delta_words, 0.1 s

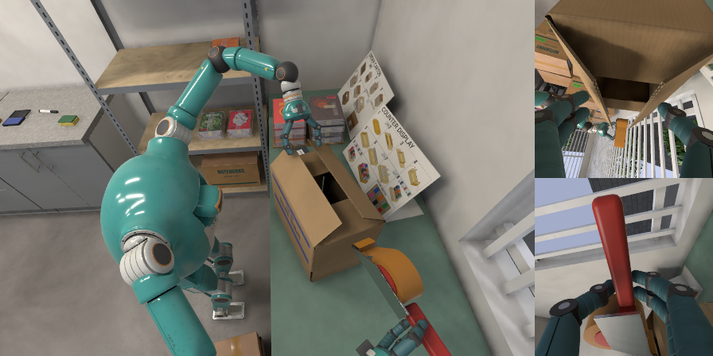R 258 659 112, 81 -3 58, -5 99 13, 16, tips 0 -16 145, 12 16 147, -12 18 147. L 67 630 636, 19 74 -65, 93 7 36, 88, tips 0 53 146, 12 -52 147, -12 -52 147. Base. Camera 1015, -7 78 63, 100 9 0

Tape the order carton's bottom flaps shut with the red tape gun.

R left 4 down 45 away 5 tipaway 5 tipleft 2 close 15t500524488i500481493m500478491 L right 4 down 16 tipaway 0 open 1t500500500i500500500m500499500 B500500500
